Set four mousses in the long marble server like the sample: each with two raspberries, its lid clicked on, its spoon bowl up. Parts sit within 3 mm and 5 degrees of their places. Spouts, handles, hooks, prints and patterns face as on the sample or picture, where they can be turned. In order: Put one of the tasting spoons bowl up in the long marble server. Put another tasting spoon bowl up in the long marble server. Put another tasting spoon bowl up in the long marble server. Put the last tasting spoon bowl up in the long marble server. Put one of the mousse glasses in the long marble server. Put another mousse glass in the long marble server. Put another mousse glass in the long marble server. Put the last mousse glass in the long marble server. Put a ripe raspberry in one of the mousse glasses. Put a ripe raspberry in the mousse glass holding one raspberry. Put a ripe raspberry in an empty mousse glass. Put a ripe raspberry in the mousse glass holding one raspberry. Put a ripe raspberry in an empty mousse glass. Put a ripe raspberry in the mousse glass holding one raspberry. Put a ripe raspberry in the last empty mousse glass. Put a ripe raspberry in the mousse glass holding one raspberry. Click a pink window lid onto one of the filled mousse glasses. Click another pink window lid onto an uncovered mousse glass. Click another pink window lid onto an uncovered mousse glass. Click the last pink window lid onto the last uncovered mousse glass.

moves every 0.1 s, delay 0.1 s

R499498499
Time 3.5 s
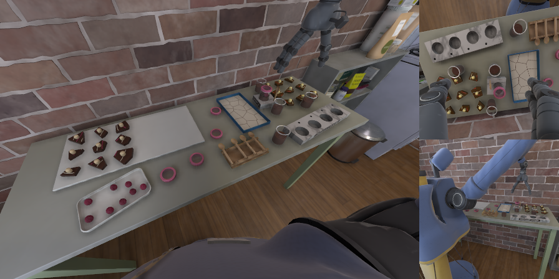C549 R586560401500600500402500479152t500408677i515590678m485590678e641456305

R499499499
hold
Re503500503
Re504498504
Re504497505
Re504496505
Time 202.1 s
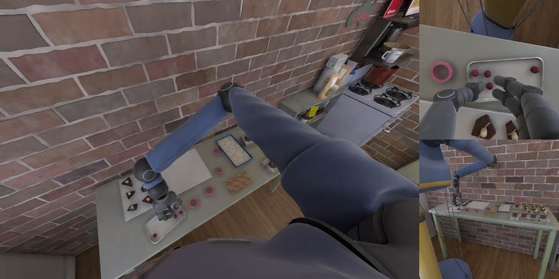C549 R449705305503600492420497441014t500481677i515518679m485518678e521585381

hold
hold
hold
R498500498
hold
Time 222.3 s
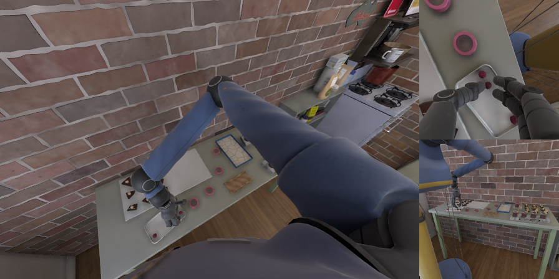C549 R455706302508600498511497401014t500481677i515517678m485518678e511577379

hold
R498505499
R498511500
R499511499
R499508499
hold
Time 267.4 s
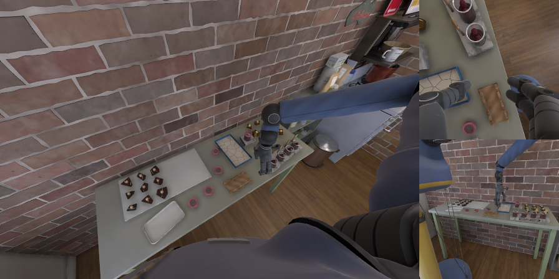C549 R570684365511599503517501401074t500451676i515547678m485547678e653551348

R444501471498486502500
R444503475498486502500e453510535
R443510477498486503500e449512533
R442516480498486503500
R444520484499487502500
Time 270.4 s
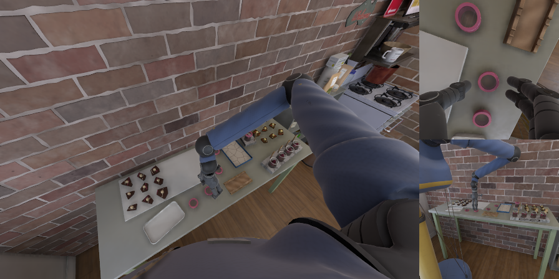C549 R497708338500600500571500430072t500452676i515547678m485547678e584577384

R499514501t500513499i500490499m500490499
R499507499t500504500i500496500m500497500
Rt500498500i500501500m500501500
R499499499
hold
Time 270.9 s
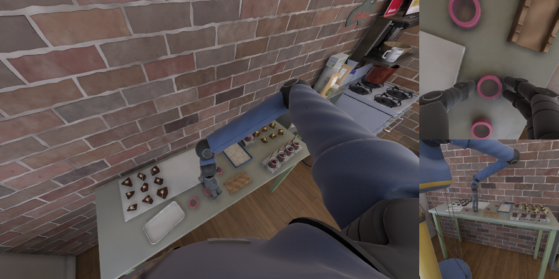C549 R497715339500600500571500430057t500460676i515539678m485540678e583582383

hold
hold
R500500499
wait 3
R499499499
R499500499
hold
hold
R499499499t500508500i500492500m500492500
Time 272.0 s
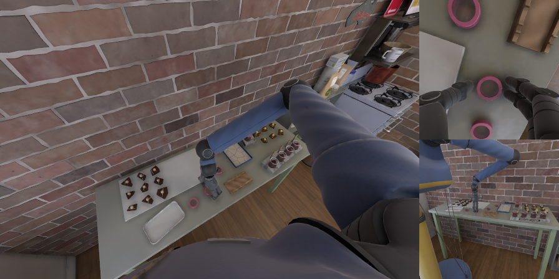C549 R497715339500600500571500430064t500456676i515542678m485542678e584582383

R499498499t500512500i500488500m500488500
Rt500511500i500488500m500488500
Rt500501500i500498500m500499500
Rt500504499i500499499m500497499
Rt500509497i500496498m500494498
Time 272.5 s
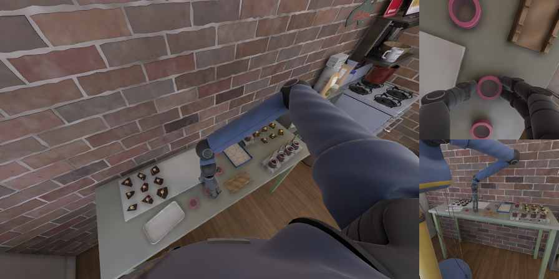C549 R497715339500600500571500430048t500464677i515533678m485535678e584582383

Rt500511497i500494498m500492498
Rt500512497i500492498m500489498
R500497499t500514497i500490498m500487497
R502489500t500524493i500483496m500479495
R508480502t500530489i500478493m500474492e513482501
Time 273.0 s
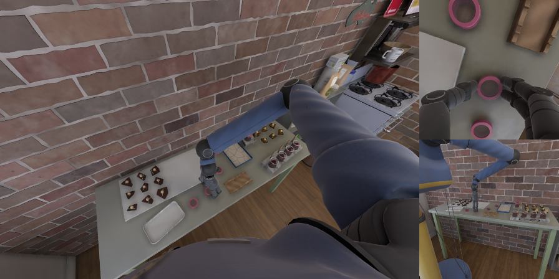C549 R498714339500600500571500430044t500466676i515531677m485535678e584582383

R523476508t500530489i500478493
R537477514t500531489i500477493m500473492
R547478517
R550479519e564474479
R551483519e563476475
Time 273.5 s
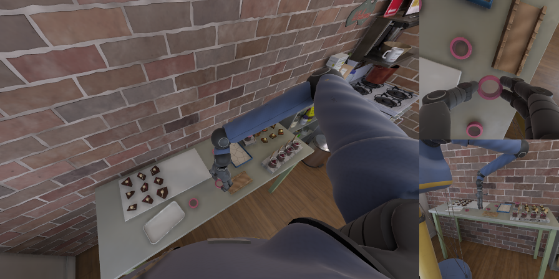C549 R516702346500600501571500430043t500467676i515531677m485535678e603570379

R551487520e563481470
R552490520e562484466
R552493520e557486464
R553494520
R553494520
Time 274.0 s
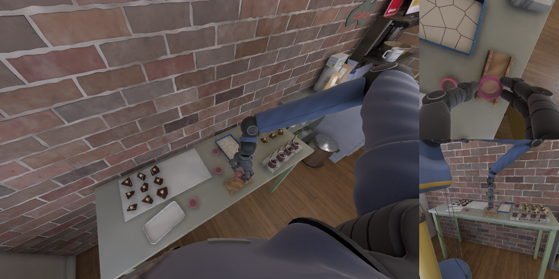C549 R544697358500600500572500430043t500467676i515531677m485535678e636560363

R554495521
R553494521e541491460
R553493521e537490461
R552492520e533492462
R551490520
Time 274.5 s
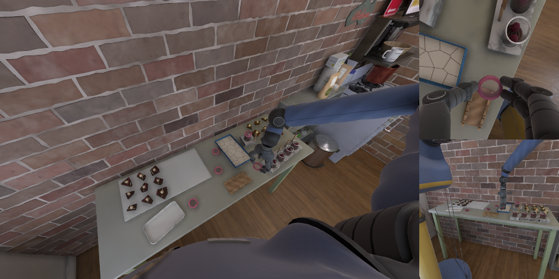C549 R574694371500600501572500430043t500467676i515531677m485535678e660555341

R550489520500500499500
R543490516
R535492513
R525497509
R515502506
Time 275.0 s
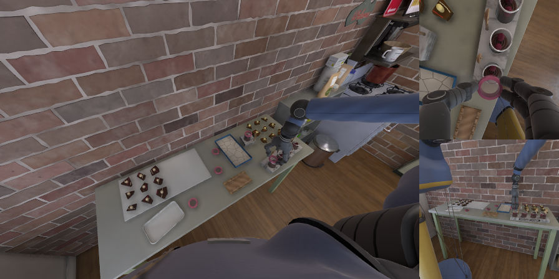C549 R598690381500600500572500430043t500467676i515531677m485535678e672553324

R506502502
hold
hold
hold
hold
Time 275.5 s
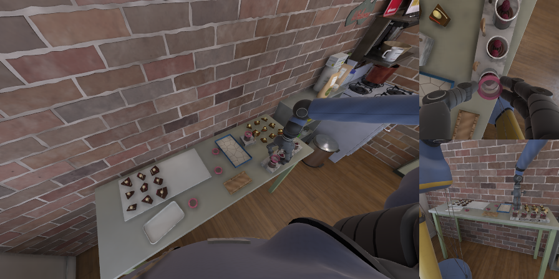C549 R601691382501600500572500430043t500467676i515531677m485535678e674553322

hold
R499499499
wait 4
R500501501500500501500
R501503503499501501500
R500504501
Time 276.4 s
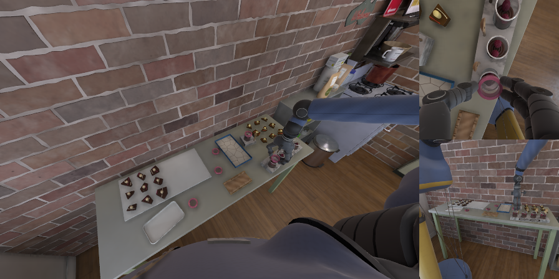C549 R601691382501600500572500430043t500467676i515531677m485535678e674553322

R499505500
R499505499
R499504498e502508497
R500504498
R500505499
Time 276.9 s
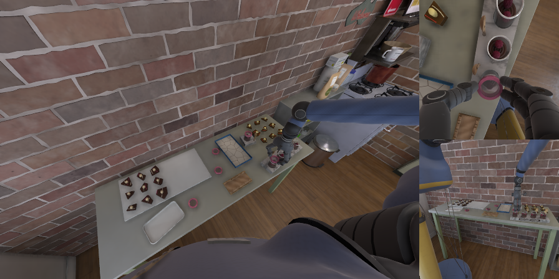C549 R601695383500600499571500430043t500467676i515531677m485535678e673555323

R499505499
R498505498
hold
hold
hold
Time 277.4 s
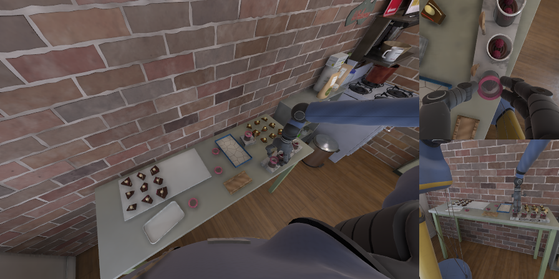C549 R601697384500600500571500430043t500467676i515531677m485535678e673556324

R500504498
R500506498
R499507497
R499507497
hold
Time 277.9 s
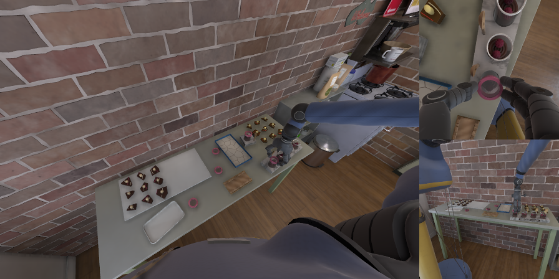C549 R601697384500600499571500430043t500467676i515531677m485535677e673556324

hold
R500503498500506500500
R500500498500512500500
R500499498500509500500
hold
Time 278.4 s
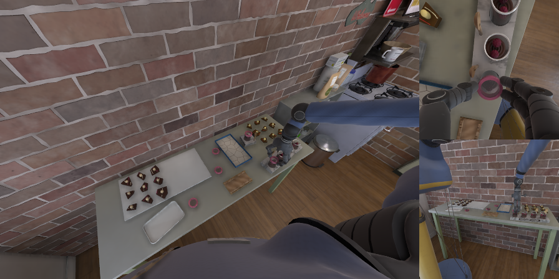C549 R601697384500600499567500425043t500467676i515531677m485534677e673556324

R498500498501501500500
hold
hold
R499498499
hold
hold
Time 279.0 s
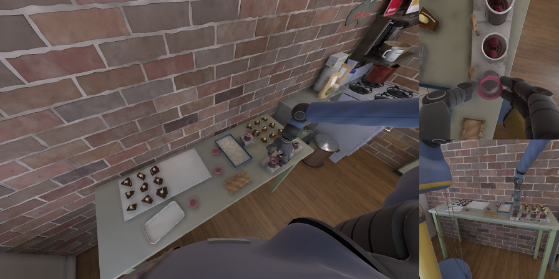C549 R601697383500600500562500422043t500467676i515531677m485534678e673556323

hold
Rt500526490i500480494m500478494
Rt500511497i500492498m500490498
Rt500499500i500501500m500501500
Rt500498500i500502500m500502500
Rt500497500i500503500m500503500
Rt500497500i500503500m500503500
Rt500493500i500508500m500506500
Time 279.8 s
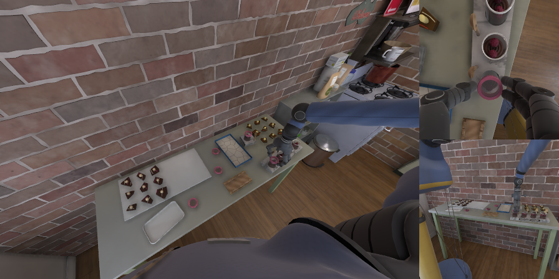C549 R601697383500600500562500422049t500464676i515534677m485537678e673556323

hold
Rm500502500
Ri500502501
Rt500499501
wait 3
R499497498t500494500i500506500m500506501
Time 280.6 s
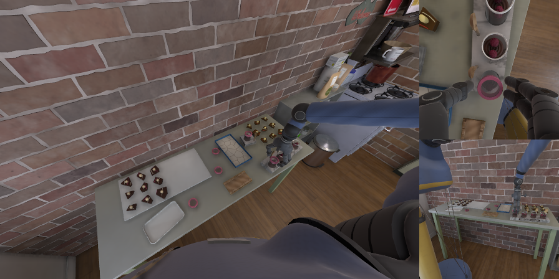C549 R601697383500600500562500422062t500457677i515541678m485542678e673556323

R499494498
R499491499m500505500
R498489499
R491486495
R481485490
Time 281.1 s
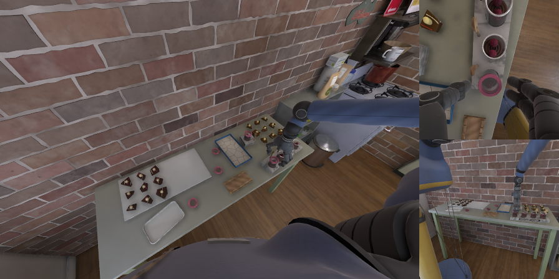C549 R600693383500600500562500422073t500451677i515547678m485547678e674556322

R465492483
R451501477500499500500e484501525
R445504474
R444504473
R445505471499499500500
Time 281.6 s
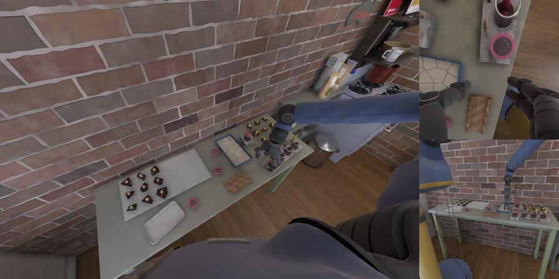C549 R578692372500600500563500422073t500451677i515547678m485548678e667556332

R445504472e470509536
R444504472e464508539
R445504473e461510538
R444504473500499500500e457513538
R444504473e454514537
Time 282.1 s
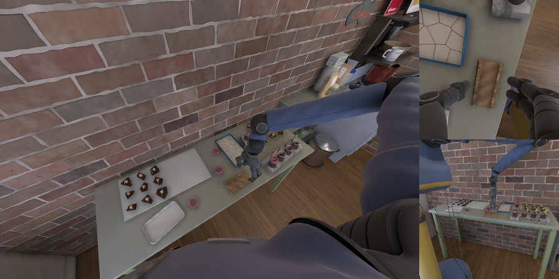C549 R551694358500600500563500423073t500451677i515547678m485548678e647561354

R444505472e449515536
R445504472500499500500e445515534
R445504472e442516531
R444504473500499501500e438518526
R445504473e437517522
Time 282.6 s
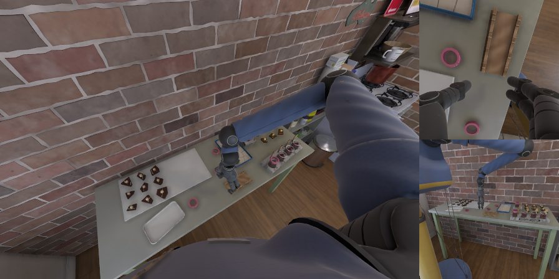C549 R521698343500600500565500424074t500451677i515547678m485548678e614570375

R445505472500499500500e433517520
R445504473e432518515
R445504473e433518510
R449504474e440514507
R455504477500499501500e447509503
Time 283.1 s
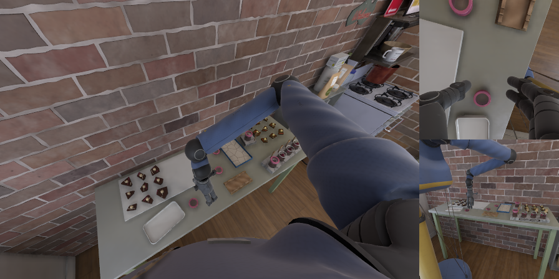C549 R488701326500600500565500424074t500451677i515547678m485548678e574579385

R468508483e458502501
R482511491e472494501
R492507496e488493501
Re501498500
R500499499
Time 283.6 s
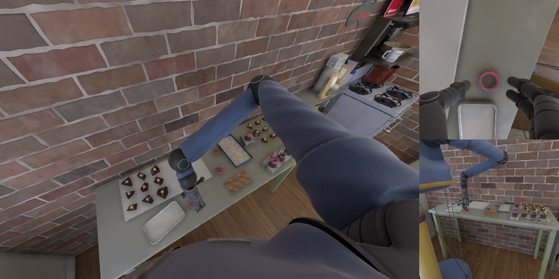C549 R476705320500600500566500425074t500451677i515547678m485548678e552579386

hold
hold
hold
hold
R499510500500500499500t500508500i500492500m500492500
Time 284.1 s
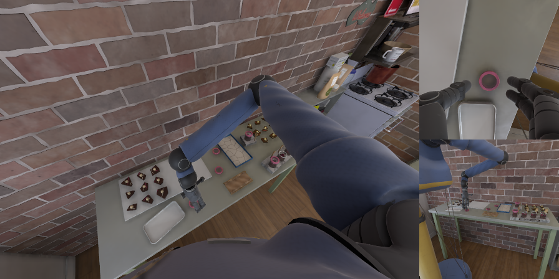C549 R476705320499600500566500425074t500451677i515547678m485548678e552579386

R499519500t500512500i500488500m500488500
R500520499501500499500t500512500i500488500m500488500
R500515499t500512500i500488500m500488500
R499508499t500502500i500498500m500498500
Rt500505498i500496499m500496499
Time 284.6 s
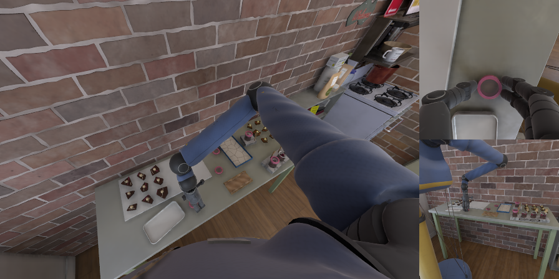C549 R476713321501600500566500425047t500465677i515533678m485535678e551586385

Rt500509497i500495498m500492498
Rt500512497i500492498m500490498
hold
Rt500512497m500489498
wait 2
R501487498t500519494i500487496m500483496
R505474498t500530489i500479493m500475493
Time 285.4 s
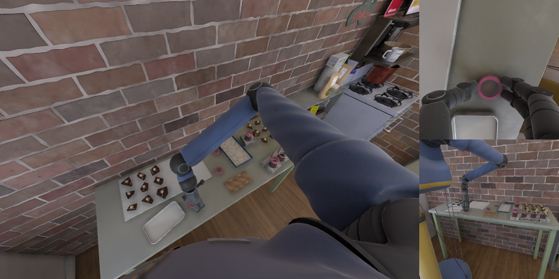C549 R476714321501600500566500425045t500466676i515531678m485535678e551586385

R516463498t500531488i500478493m500474492e516471506
R528456497i500478493m500473492e527463507
R535452498e537460506
R539455500e544462503
R546464507e559466498
